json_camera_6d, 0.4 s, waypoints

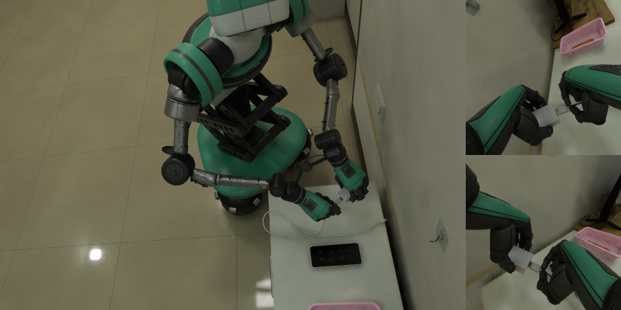R 343 169 1343, 72 12 69, 50 60 -62, 0, tips 17 37 107, 19 52 108, 6 45 63, -10 43 56, -22 42 51. L 381 124 1326, 24 49 84, -55 -64 53, 36, tips 13 -21 124, 22 -71 126, 4 -72 125, -13 -72 121, -28 -67 109. Camera 1410, -19 -54 -82
{"right": {"position": [0.343, 0.169, 1.343], "rotation": [0.486, -0.793, -0.368, 0.502, 0.598, -0.625], "gripper": 0.000, "thumb": [0.017, 0.037, 0.107], "index": [0.019, 0.052, 0.108], "middle": [0.006, 0.045, 0.063], "ring": [-0.010, 0.043, 0.056], "little": [-0.022, 0.042, 0.051]}, "left": {"position": [0.381, 0.124, 1.326], "rotation": [-0.800, 0.588, -0.119, -0.551, -0.642, 0.533], "gripper": 0.036, "thumb": [0.013, -0.021, 0.124], "index": [0.022, -0.071, 0.126], "middle": [0.004, -0.072, 0.125], "ring": [-0.013, -0.072, 0.121], "little": [-0.028, -0.067, 0.109]}}

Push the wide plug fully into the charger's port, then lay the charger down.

{"right": {"position": [0.347, 0.163, 1.343], "rotation": [0.476, -0.799, -0.368, 0.507, 0.591, -0.627], "gripper": 0.000, "thumb": [0.019, 0.052, 0.097], "index": [0.021, 0.040, 0.101], "middle": [0.006, 0.045, 0.063], "ring": [-0.010, 0.043, 0.056], "little": [-0.021, 0.041, 0.051]}, "left": {"position": [0.377, 0.127, 1.327], "rotation": [-0.804, 0.582, -0.123, -0.549, -0.644, 0.533], "gripper": 0.020, "thumb": [0.021, -0.068, 0.103], "index": [0.021, -0.044, 0.117], "middle": [0.005, -0.059, 0.121], "ring": [-0.012, -0.065, 0.119], "little": [-0.028, -0.067, 0.109]}}
